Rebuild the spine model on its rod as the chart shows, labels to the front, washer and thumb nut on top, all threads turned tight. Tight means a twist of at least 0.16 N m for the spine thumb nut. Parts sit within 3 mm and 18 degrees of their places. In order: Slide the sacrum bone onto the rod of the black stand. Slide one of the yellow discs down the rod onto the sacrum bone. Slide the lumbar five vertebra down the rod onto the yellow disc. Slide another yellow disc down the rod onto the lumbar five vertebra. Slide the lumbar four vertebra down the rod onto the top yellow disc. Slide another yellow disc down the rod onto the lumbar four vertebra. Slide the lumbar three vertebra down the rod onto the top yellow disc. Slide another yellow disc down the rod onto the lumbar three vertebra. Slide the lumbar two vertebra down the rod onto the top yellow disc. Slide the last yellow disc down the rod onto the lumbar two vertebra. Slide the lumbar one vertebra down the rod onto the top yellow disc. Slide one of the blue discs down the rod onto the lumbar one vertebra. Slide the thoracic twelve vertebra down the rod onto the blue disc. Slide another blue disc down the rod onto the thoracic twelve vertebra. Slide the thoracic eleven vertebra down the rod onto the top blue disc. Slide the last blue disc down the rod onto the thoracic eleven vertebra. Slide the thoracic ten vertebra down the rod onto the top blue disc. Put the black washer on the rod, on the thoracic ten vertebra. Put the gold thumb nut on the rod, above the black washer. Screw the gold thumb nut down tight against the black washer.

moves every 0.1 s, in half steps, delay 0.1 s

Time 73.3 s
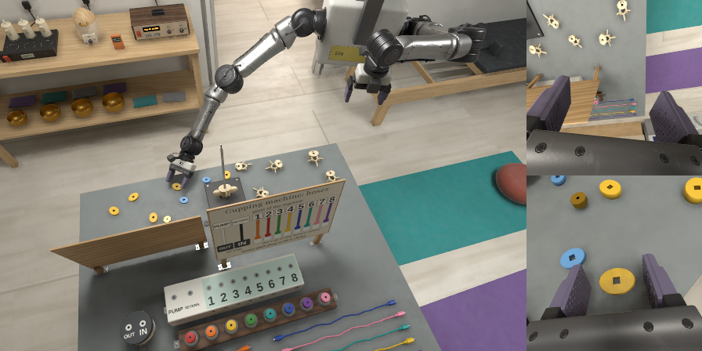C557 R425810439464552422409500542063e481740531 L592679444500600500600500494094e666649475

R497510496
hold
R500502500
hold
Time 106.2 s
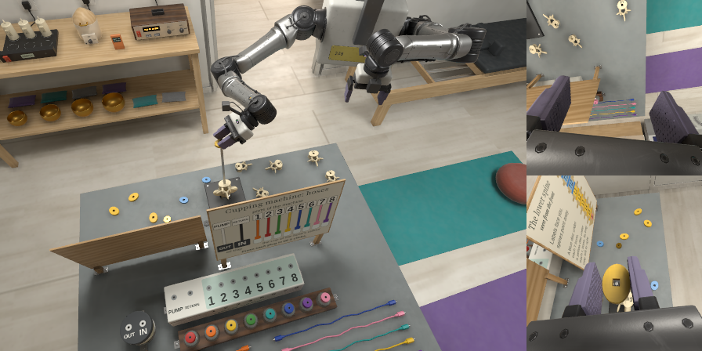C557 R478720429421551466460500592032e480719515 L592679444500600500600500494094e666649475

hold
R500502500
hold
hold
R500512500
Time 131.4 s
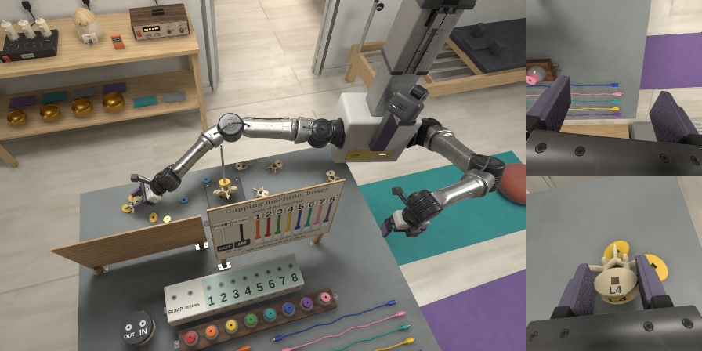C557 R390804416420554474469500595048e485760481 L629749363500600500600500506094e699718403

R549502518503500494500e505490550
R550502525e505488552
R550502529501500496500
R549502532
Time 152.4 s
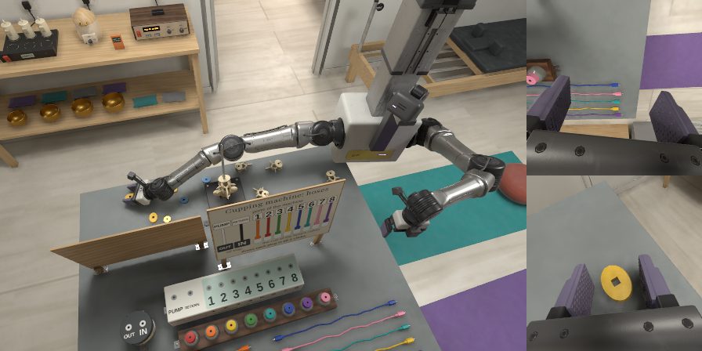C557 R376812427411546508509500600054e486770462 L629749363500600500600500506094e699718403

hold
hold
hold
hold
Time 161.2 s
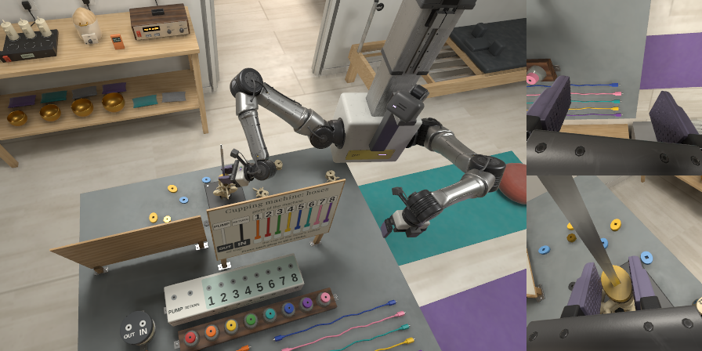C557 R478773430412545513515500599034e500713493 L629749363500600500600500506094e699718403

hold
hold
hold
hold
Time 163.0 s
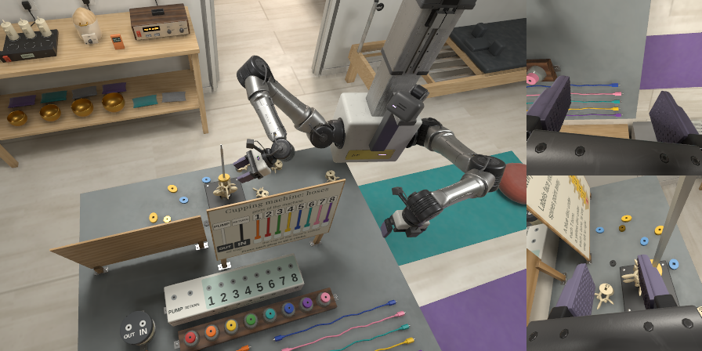C557 R494745415416546472468499595052e507707502 L629749363500600500600500506094e699718403

R511422460500444500500e490540546
R509418460498444500500
R508418458498446500500
R508418456500446500500
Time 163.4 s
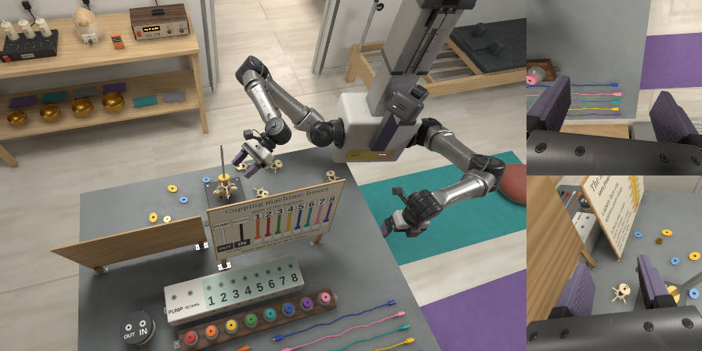C557 R496727407435546440432500573052e505715512 L629749363500600500600500506094e699718403

R506420457500444500500
R506420459498446500500
R507426463498452500500
R506436467500460500500
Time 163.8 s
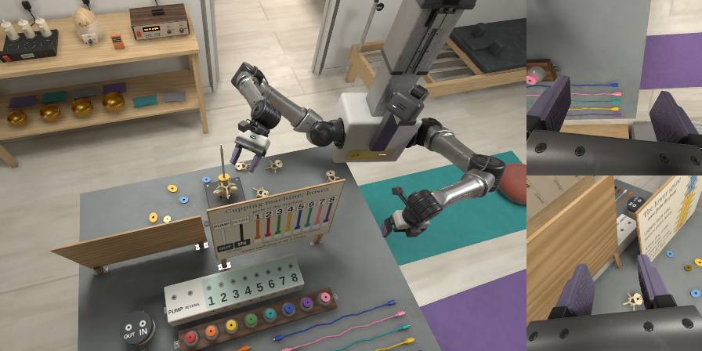C557 R498710397464546419409500541052e501720510 L629749363500600500600500506094e699718403

R504448473500472500500
R503462479500484500500
R502476488500492500500
R501488494
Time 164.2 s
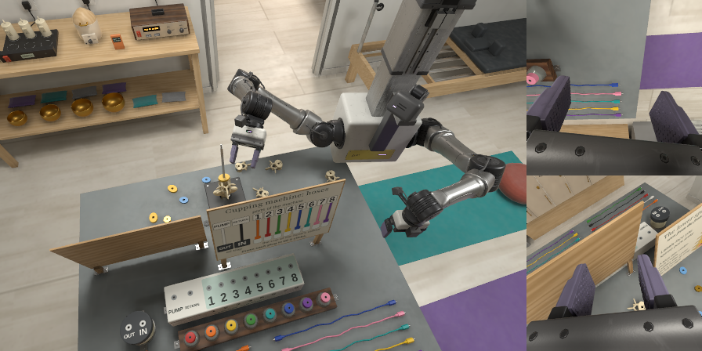C557 R499699392479546414403500523052e497721501 L629749363500600500600500506094e699718403

hold
hold
hold
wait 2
B493498493
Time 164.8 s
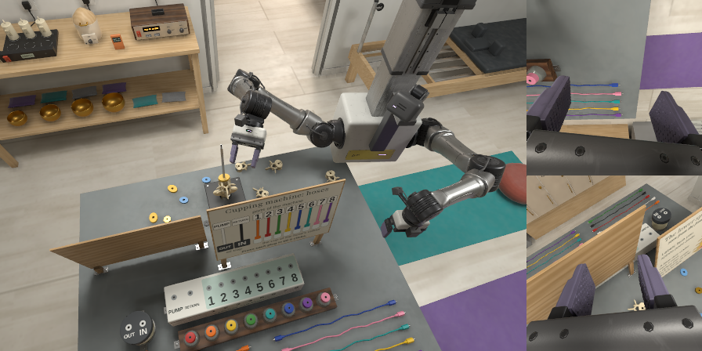C557 R499698392480546413403500523052e497720500 L629749363500600500600500506094e699718403

B479495480
B465492467
B458490460
B460489463
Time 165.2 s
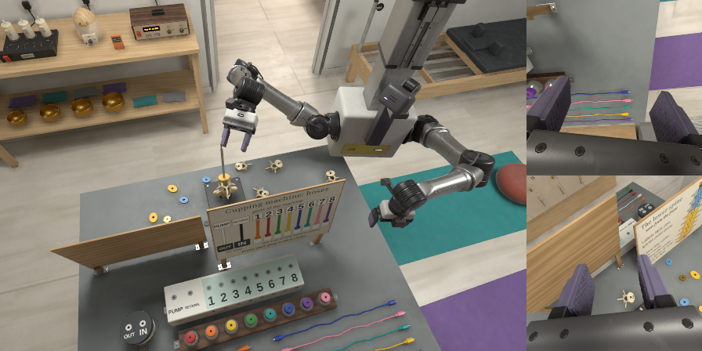C557 R489698412474546415404500530052e496720516 L617749374500600500600500498094e692718407

B472491473
B488496488
hold
hold
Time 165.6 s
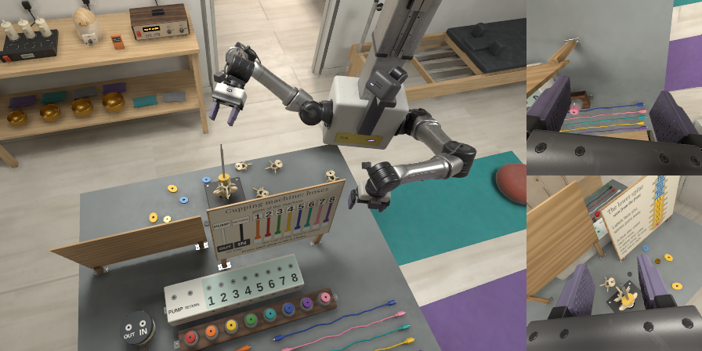C557 R481698432468546417407500536052e494721540 L606749386500600500600500492094e680718416

hold
hold
hold
hold
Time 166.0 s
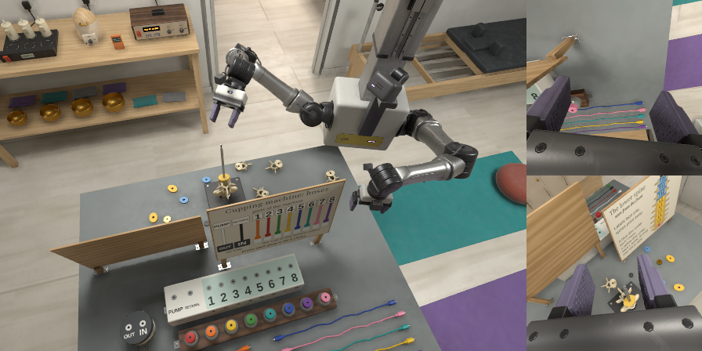C557 R481698431468546417407500536052e494720539 L606749385500600500600500492094e681718415

R489502491500500500513
R473506481
R455510468
R444512457498500498500
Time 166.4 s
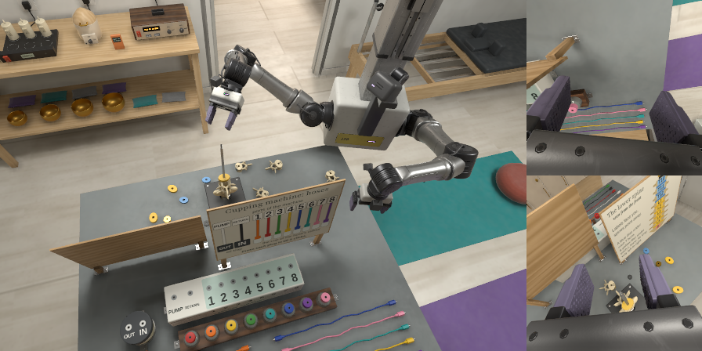C557 R477699429468546417407500536060e493721537 L606749385500600500600500492094e681718415

R439516454492502499500
R442516457482504500500
R448516463468506502500e476548487
R453516466454506506500e473564496
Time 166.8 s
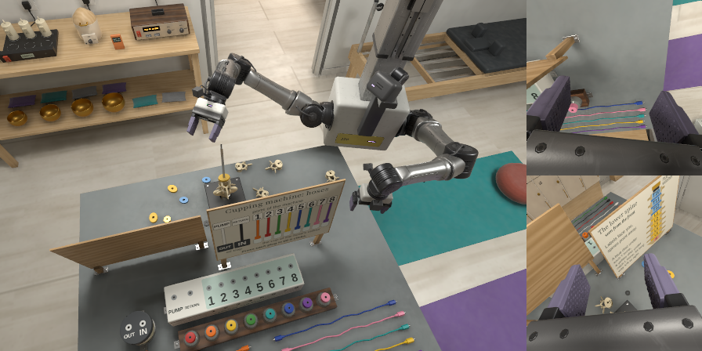C557 R464703419467538414407504537065e489725529 L606749385500600500600500492094e681718415

R455518468451502509500
R455520466451498513500
R448530461454494516500
R443540455458490518500
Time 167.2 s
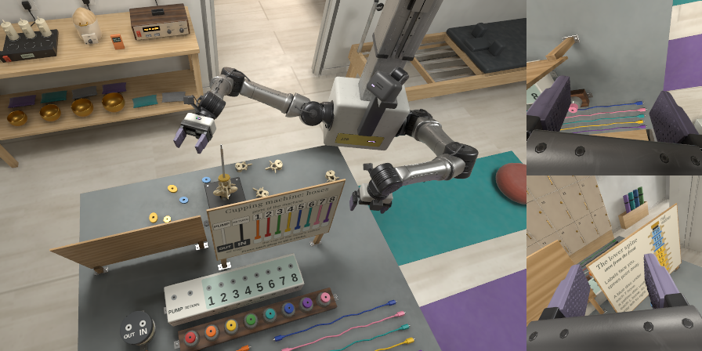C557 R454707412465502406407510535065e483740528 L606749385500600500600500492094e681718415

R441554454463486521500
R444566457467482527500
R455578466476478530500e491530463
R470588476484474532500
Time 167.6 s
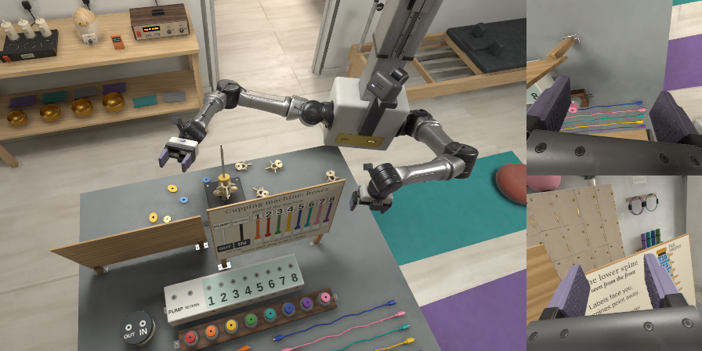C557 R442720402479472406402500521065e479751521 L606749385500600500600500492094e681718415

R488594489495468535500
R502594500505462536500
R513588506515460532500
R520582511522462531500
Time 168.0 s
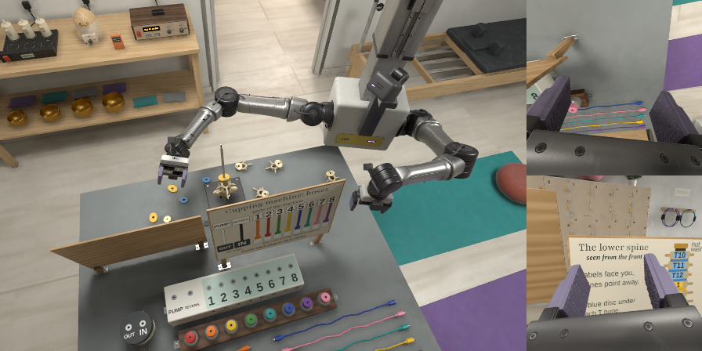C557 R440740400512470405403475496065e478756514 L606749385500600500600500492094e681718415

R524576513528464528500
R522570511532464526500
R521566509535466521500
R523564509539468519500
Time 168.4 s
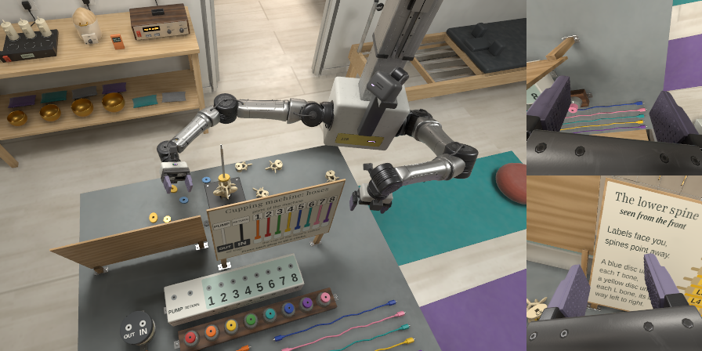C557 R444757403542496409416461463065e478761508 L606749385500600500600500492094e681718415

R527560506541468519500
R527556504543470516500
R529552502544472514500
R531552502544472514500
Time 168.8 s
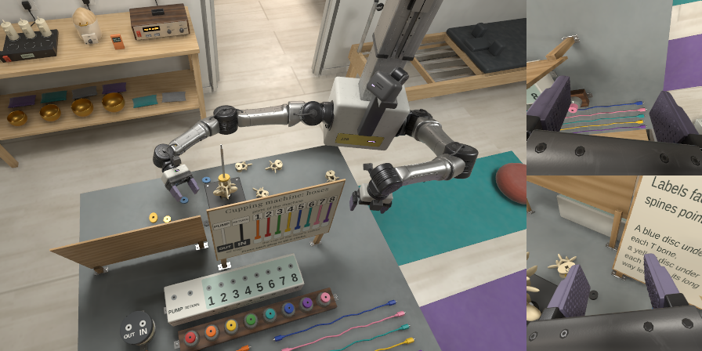C557 R450769404560528425432468434065e478768499 L606749385500600500600500492094e681718415

R536554501544470512500
R544556498542472508500
R554558495533474504500
R564560493522474499500
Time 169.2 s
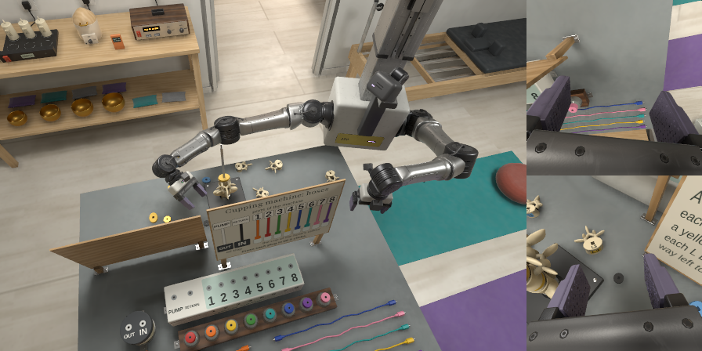C557 R459781404570553452450488414065e480771487 L606749385500600500600500492094e681718415

R573562488511474494500e505518491
R580560483507474493500
R574550484505478493500
R563540485503482494500
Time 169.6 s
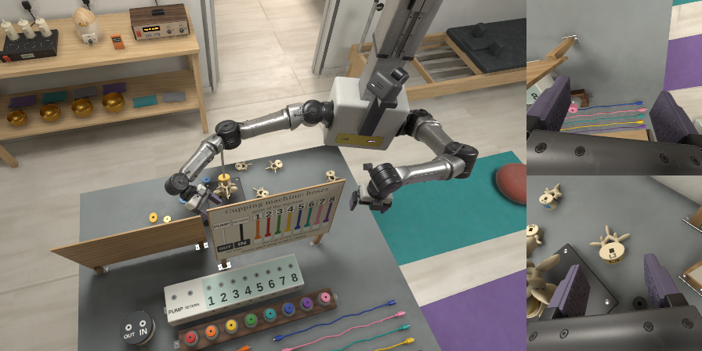C557 R475794401579554471467498406065e481775484 L606749385500600500600500492094e681718415

R545528490501488496500
R529518494501492496500
R514508496
hold
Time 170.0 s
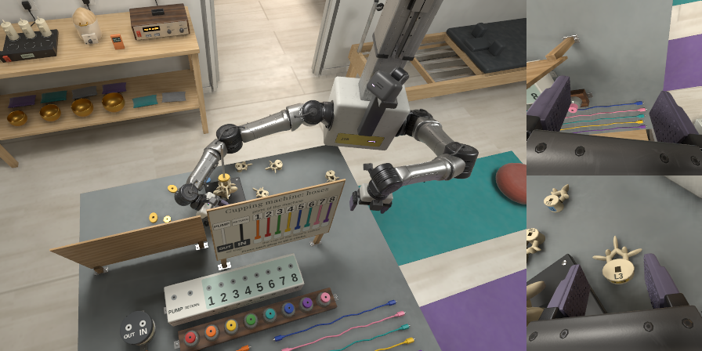C557 R484800399583551479475500403065e483779482 L606749385500600500600500492094e681718415

hold
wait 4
R500500498
hold
hold
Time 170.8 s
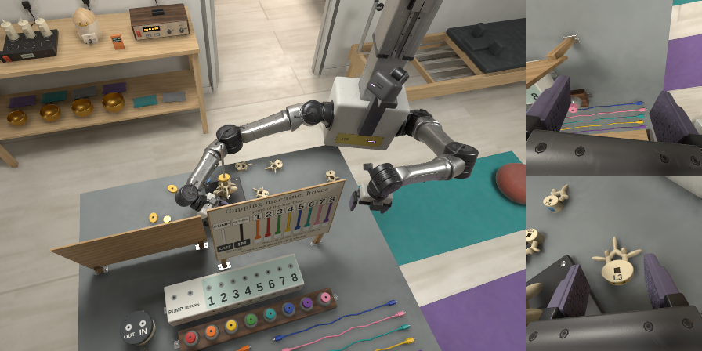C557 R484800399583551479475500403065e483779481 L606749385500600500600500492094e681718415

hold
R508510499
R518520498
R524530497
R524534495
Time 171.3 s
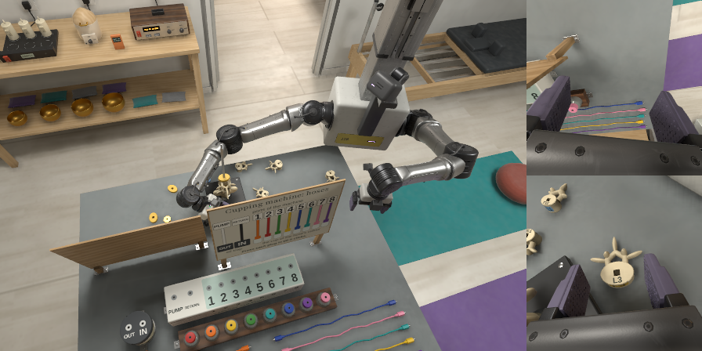C557 R486802398583551479475500403065e483780482 L606749385500600500600500492094e681718415

R518532496
R512524498
R504514499
R500504500
